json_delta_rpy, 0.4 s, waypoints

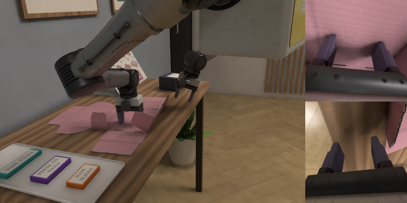R 402 -282 829, 28 12 -95, 87 38 31, 54. L 479 -13 795, 0 0 -100, -92 -40 0, 70. Base. Camera -195 646 1207, 61 -72 -34, -78 -63 -5

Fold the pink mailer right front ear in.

{"right": {"position": {"x": 11.8, "y": 5.4, "z": -4.1}, "rotation": {"roll": -0.1, "pitch": 0.1, "yaw": 0.0}}, "left": {"position": {"x": 0.3, "y": 1.9, "z": -8.9}, "rotation": {"roll": 0.1, "pitch": 0.0, "yaw": 0.1}}, "base": {"forward": 0.1, "left": 0.0, "turn_left": 0.0}}
